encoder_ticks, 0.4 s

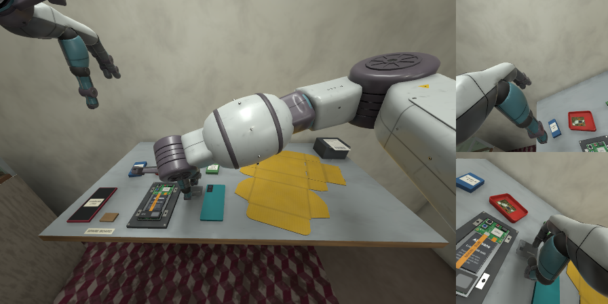R joints 141 22 -109 118 59 -84 111, 683 61 841, 3 -1 -100, 98 -18 3, 13, tips 24 35 133, 26 82 136, 9 54 92. L joints 117 50 -38 119 54 -101 46, 731 247 1191, 35 2 -94, -94 0 -35, 119, tips 22 14 152, 30 -130 154, 6 -130 154. Torso joints 278. Base. Camera 267 -13 1249, 84 -12 -52, -14 -99 0
3657,2298,807,3390,2719,1093,3314,13,24,35,133,26,82,136,9,54,92,3378,2621,1612,3407,2661,901,2574,119,22,14,152,30,-130,154,6,-130,154,278,0,0,2048

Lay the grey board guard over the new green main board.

3667,2353,788,3387,2707,1138,3258,13,24,34,133,25,81,136,9,55,92,3377,2622,1613,3407,2662,901,2573,119,22,14,152,30,-130,154,6,-130,154,277,0,0,2048
